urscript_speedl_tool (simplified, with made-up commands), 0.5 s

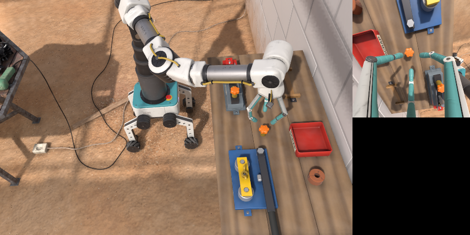R 224 912 662, 0 100 1, -72 -1 69, 54, tips 0 -33 200, 29 17 199, -29 17 200. Base. Camera 1865, -9 80 60, 99 11 0

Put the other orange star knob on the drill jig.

speedl(in_tool([0.001, -0.002, 0.020, 0.00, 0.00, -0.07]), a=5)
rq_move(176)
set_thumb([0.000, 0.000, 0.000])
set_index([0.000, 0.000, 0.000])
set_middle([0.000, 0.000, 0.000])
set_base([0.000, 0.000, 0.000])
